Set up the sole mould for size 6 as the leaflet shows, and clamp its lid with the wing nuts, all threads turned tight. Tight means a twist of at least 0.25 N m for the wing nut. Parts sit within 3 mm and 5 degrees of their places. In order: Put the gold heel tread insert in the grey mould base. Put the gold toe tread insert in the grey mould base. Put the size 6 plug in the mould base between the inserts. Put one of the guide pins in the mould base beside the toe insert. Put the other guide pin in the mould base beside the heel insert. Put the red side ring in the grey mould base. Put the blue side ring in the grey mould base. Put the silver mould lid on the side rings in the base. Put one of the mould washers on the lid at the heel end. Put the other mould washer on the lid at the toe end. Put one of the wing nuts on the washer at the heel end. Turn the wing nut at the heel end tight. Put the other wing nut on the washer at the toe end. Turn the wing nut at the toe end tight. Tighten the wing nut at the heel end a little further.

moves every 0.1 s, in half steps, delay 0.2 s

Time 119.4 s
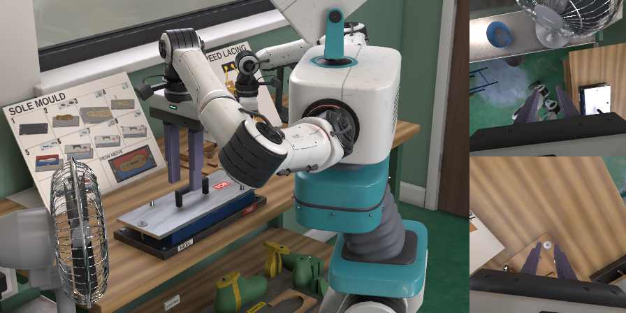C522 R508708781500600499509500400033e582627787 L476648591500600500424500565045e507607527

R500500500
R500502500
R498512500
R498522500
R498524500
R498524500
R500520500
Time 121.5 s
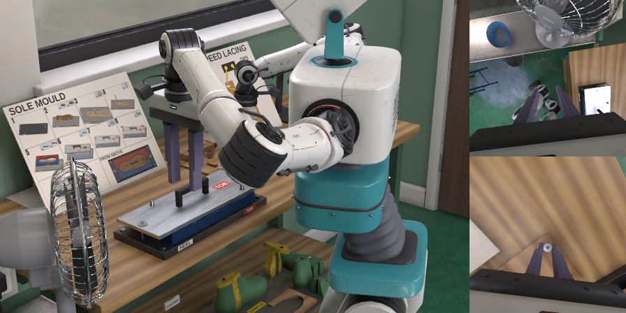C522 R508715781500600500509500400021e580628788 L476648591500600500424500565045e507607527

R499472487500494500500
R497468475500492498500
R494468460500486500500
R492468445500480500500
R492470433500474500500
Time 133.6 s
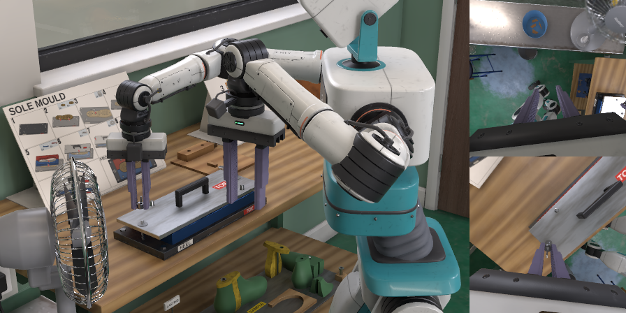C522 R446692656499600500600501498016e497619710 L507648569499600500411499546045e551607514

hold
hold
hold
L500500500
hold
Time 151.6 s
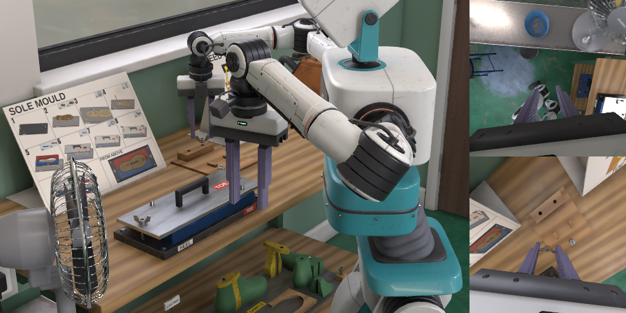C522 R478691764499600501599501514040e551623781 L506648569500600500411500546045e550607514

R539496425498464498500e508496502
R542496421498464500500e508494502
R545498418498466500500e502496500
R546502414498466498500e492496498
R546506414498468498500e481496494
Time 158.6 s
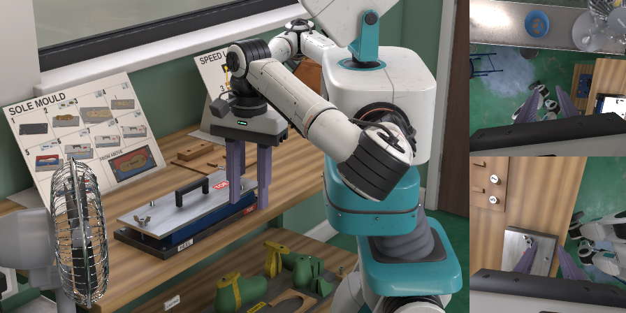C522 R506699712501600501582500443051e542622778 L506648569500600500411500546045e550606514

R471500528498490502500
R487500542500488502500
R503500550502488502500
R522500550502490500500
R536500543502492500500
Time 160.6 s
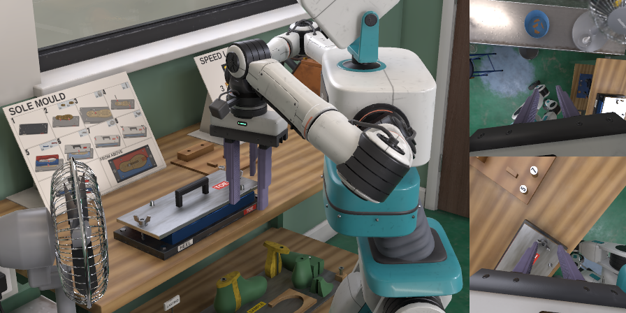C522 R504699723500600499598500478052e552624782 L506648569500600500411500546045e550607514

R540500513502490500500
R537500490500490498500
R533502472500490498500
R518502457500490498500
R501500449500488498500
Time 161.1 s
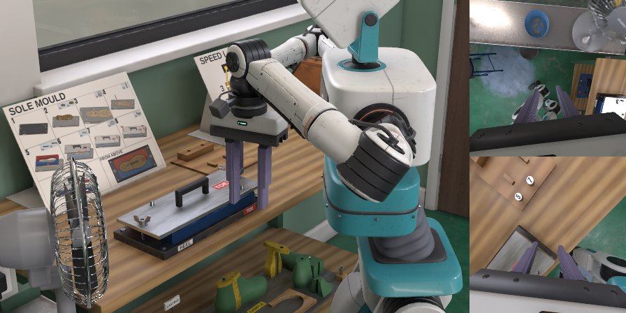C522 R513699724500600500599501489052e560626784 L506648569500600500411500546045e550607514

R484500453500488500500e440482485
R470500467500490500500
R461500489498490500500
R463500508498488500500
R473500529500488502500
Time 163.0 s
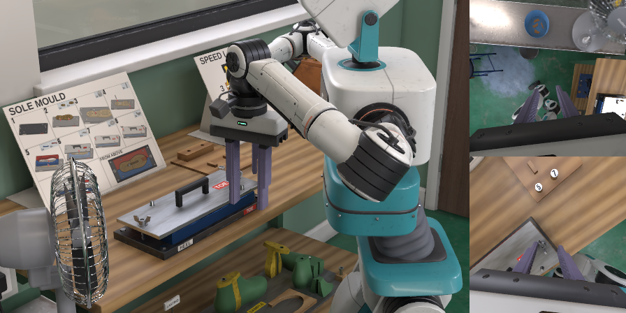C522 R504700723500600500599500513052e550624781 L506648569500600500411500546045e550607514

R486506499500474500500
R492506500500480500500
hold
R498500500500498500460
R500500500500500500460
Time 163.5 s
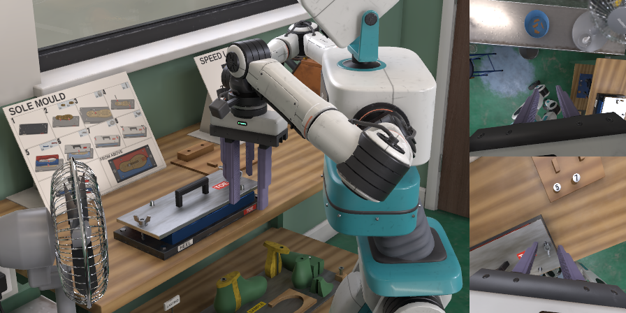C522 R501702723500600500595500532052e548624780 L506648569500600500411500546045e550607514

R500500500500500500460
R500500500500500500460
R500500500500500500480
hold
hold
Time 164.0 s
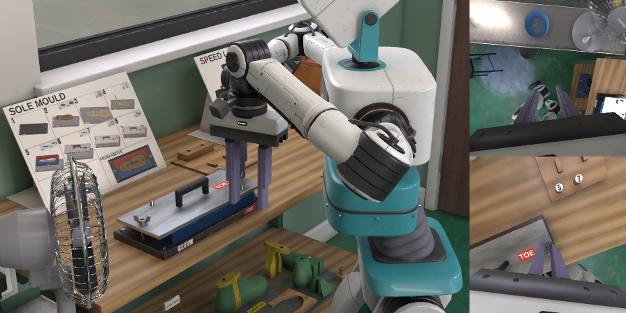C522 R501702723500600500595500533015e548624780 L506648569500600500411500546045e550607514

hold
R500500500500508500500
R500500500500548500500
R500500500500590500500
R502500500500608500500e502496500
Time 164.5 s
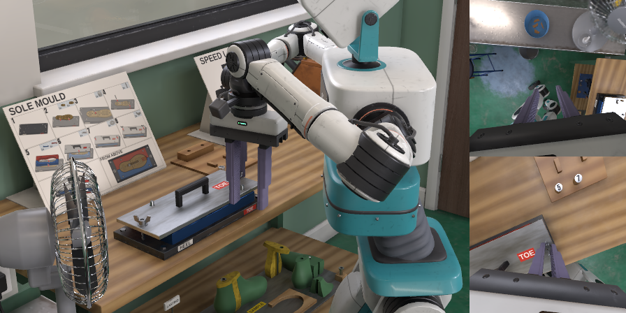C522 R501702722500600500599500517015e548625780 L506648569500600500411500546045e550607514

R502500500500612500500
R502500500500612500500
R502500500500612500500
R502500500500612500500e502498500
R504500501500604500500
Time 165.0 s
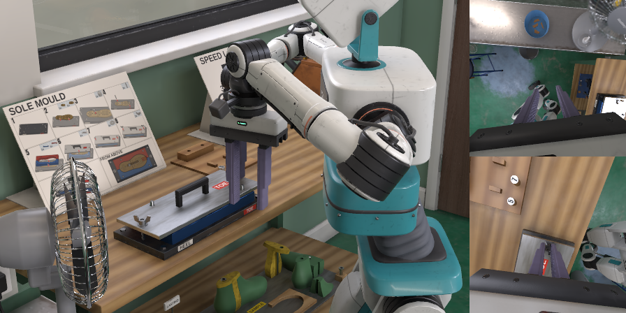C522 R500702723500600500563500422015e548625780 L506648569500600500411500546045e550607514

R504500499500564500500
hold
R504500499
hold
R504500499500506498500
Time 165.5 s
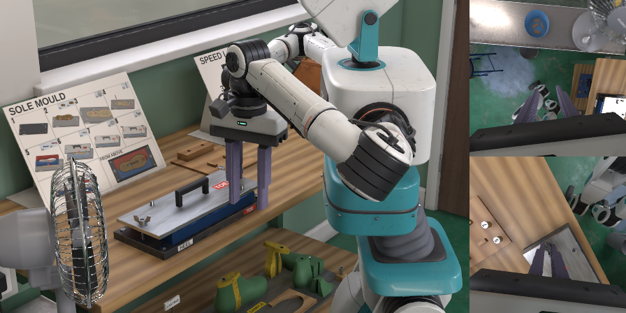C522 R500702723499600500518500402015e548625780 L506648569500600500411500546045e550607514

R504500499500538498500
R504500499500564498500
R504500499498546498500
hold
R504500499500504500500
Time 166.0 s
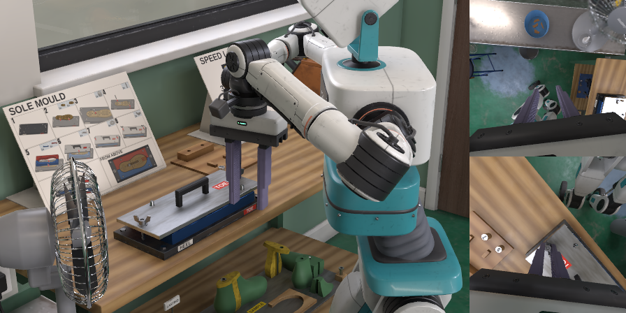C522 R500702723500600500486500401015e548625780 L506648569500600500411500546045e550607514

hold
hold
R504500499498538498500
R504500499498568498500e498494498
R502500498498548498500
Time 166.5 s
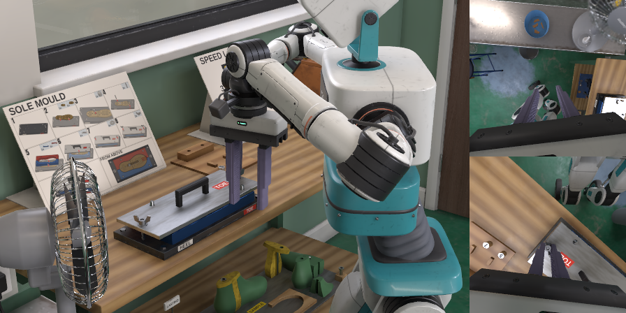C522 R500702723499600501474500404015e548625780 L506648569500600500411500546045e550607514

R502500498498518500500
hold
hold
R502500498500504500535
hold
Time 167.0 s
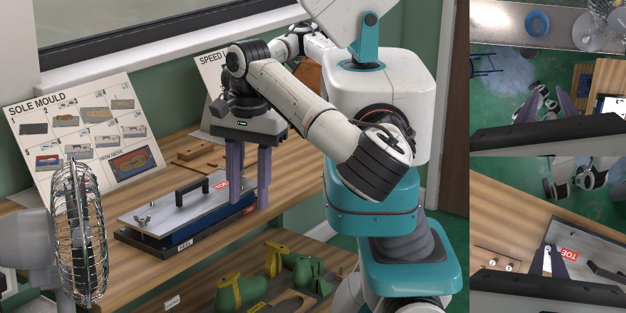C522 R500702723500600500455500411016e548624780 L506648569500600500411500546045e550607514

hold
hold
hold
hold
R500500500
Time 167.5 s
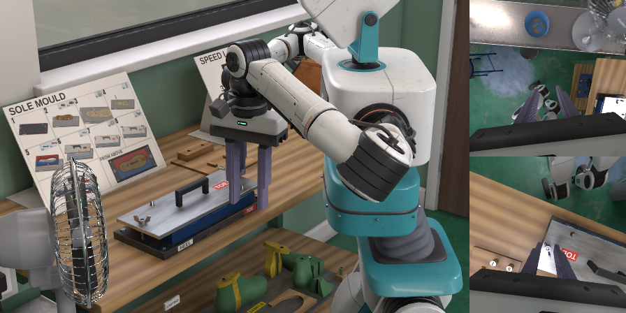C522 R501702723500600500454500411051e548624780 L506648569500600500411500546045e550607514

hold
R500494500
R500484500
R498474498500496500497
R497468495500488500500
R490466488500478498500
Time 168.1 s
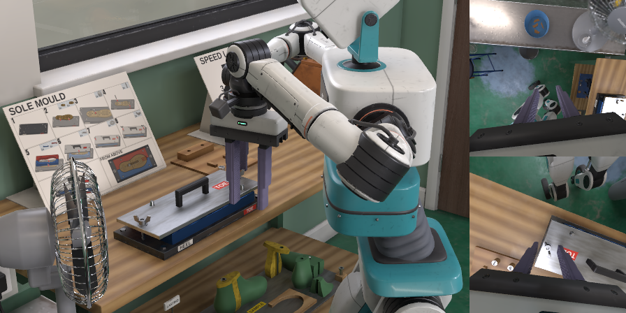C522 R501698722499600500454500411051e548623780 L506648569500600500411500546045e550607514

R480464477500470498500
R470466467500458500490
R463470455500446500500
R458476450500438500500
R458482450500434500500e442482465
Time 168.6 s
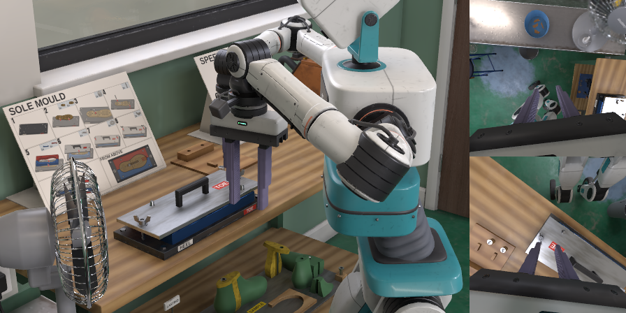C522 R493688713500600501494501400037e538619776 L506648569500600500411500546045e550607514

R458486450498432500500e447484464
R459490452498432500500e451488463
R461494455500432500500
R463494455500432502500
R465494455500432502500
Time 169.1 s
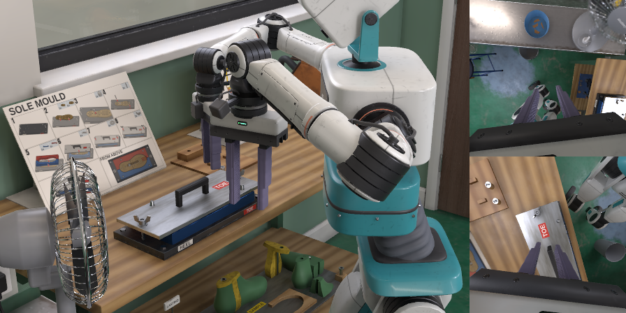C522 R483685701501600500551500414037e523616764 L506648569500600500411500546045e550607514

R464496457500430502500
R464498457498430500500
R464498457498432500500
R464498457500432502500
R462498457500430502500e471496457
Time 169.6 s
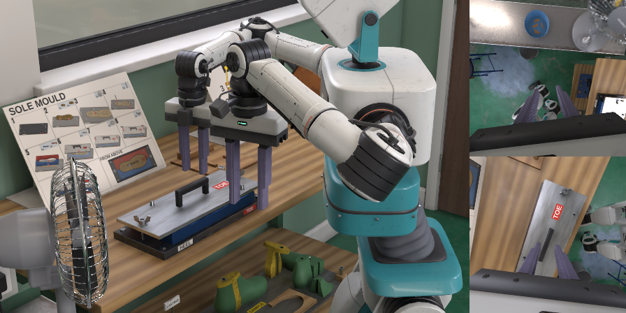C522 R473684689501600500593499464037e512617753 L506648569500600500411500546045e550607514

R462498457500430502500
R462500457500432502500
R463502455500432500500
R461504455500430500500
R459506452500430502500
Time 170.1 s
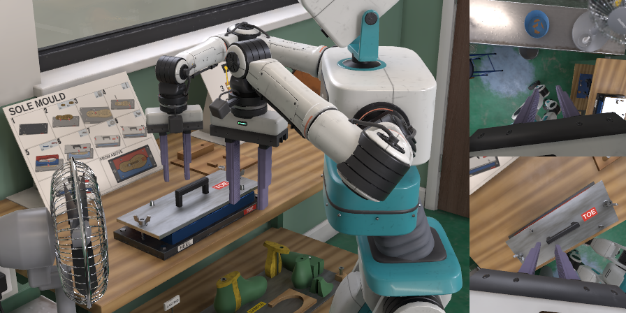C522 R463684677501600500595499530037e504617739 L506648569500600500411500546045e550607514

R458508450500432502500
R458512448500434502500
R458516450500438502500
R461522455500446502500
R469530463500458502500
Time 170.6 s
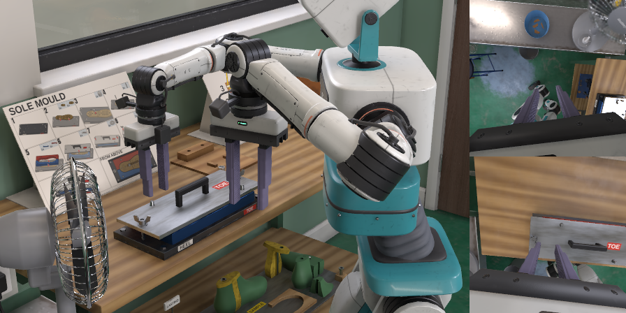C522 R450688661500600500554499584037e498620721 L506648569500600500411500546045e550607514

R479532475500468502500
R487530487500476500500
R493522494500486500500
hold
hold
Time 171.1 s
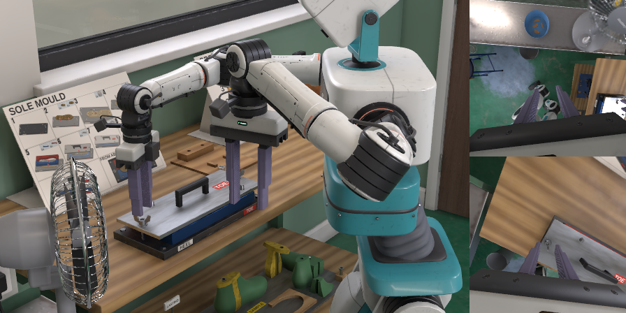C522 R446695656501600501532499595037e496625711 L506648569500600500411500546045e550607514

hold
hold
R500508502500506500500
R500516502500512500500
R500524502498518500500
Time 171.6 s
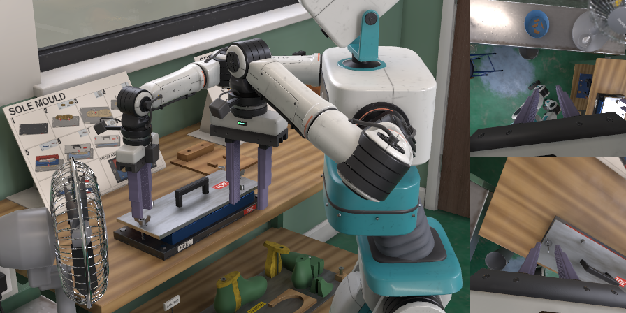C522 R446696657500600500534499594037e496625712 L506648569500600500411500546045e550607514

R500524502498520502500
R500522500500516502500
R500516500500512500500
R500508500
R500502500500502500462
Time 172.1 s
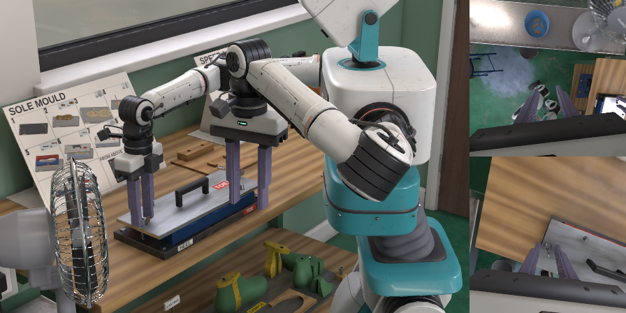C522 R446702657500600500548500588037e496628713 L506648569500600500411500546045e550607514

hold
hold
hold
hold
hold
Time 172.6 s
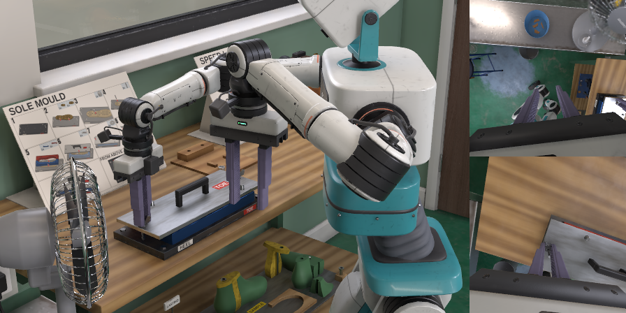C522 R446702657500600500549500587015e496628713 L506648569500600500411500546045e550607514

R500498502500508500500
R500498502500548500500
R500498502500592500500
R500498502500612500500
R502498502500616500500
R502498502500616500500
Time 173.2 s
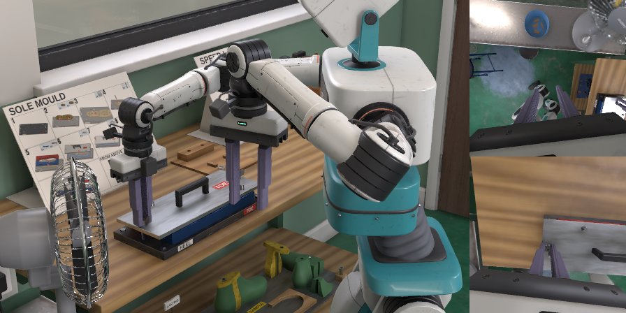C522 R446702657500600500589501546015e496628713 L506648569500600500411500546045e550607514

R502500502500616498500
R502500502500616498500
R502500502500608500500e498492500
R502498502500568500500
hold
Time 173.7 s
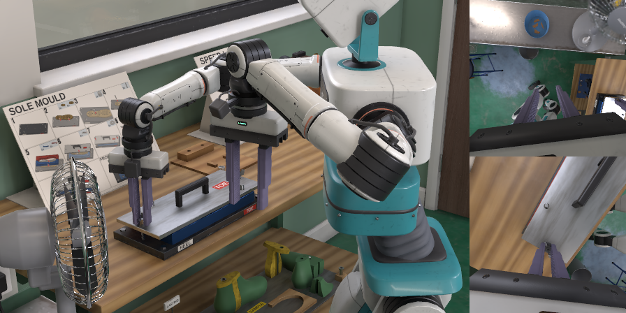C522 R445702657500600500588500452015e496627712 L506648569500600500411500546045e550607514

R502498500500506500500
hold
hold
R502498500500530498500
R502498502500552498500
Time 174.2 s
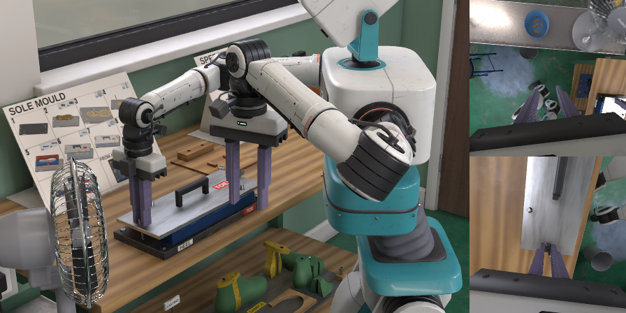C522 R445702657499600500575500434015e496627713 L506648569500600500411500546045e550607514

R502498500500538500500
hold
hold
hold
R502498500500504500511
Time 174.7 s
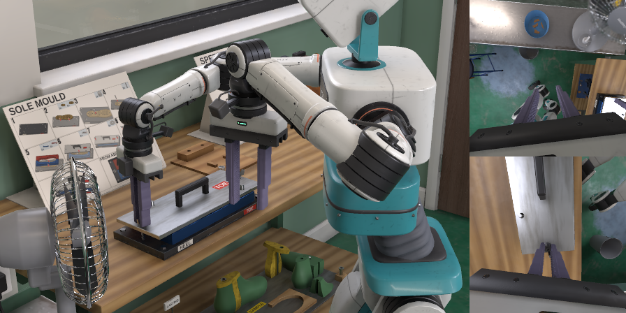C522 R445702657499600500559500420015e496627712 L506648569500600500411500546045e550607514

hold
hold
R500500500
R500496500
R500488500
R500478500
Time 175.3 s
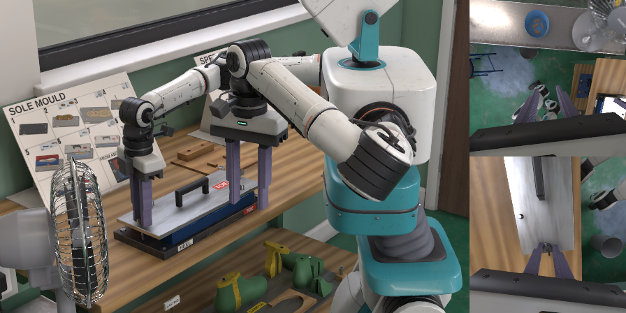C522 R446701657499600500558500419026e496627713 L506648569500600500411500546045e550607514

R500472500
R500460500500500500520
R500444500
R500436500500500498537
R500440500
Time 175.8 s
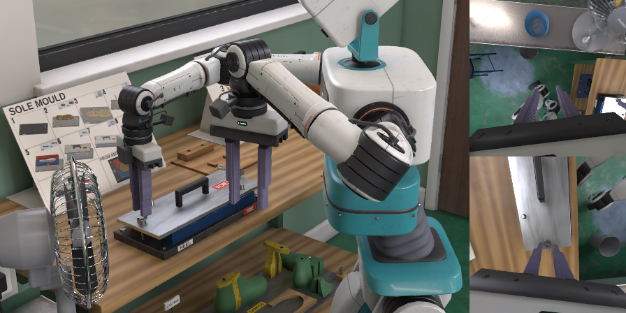C522 R446691657499600500558500419026e496622713 L506648569500600500411500546045e550607514

R500452500500500500536
R500466500
R500480500
R500492500
hold
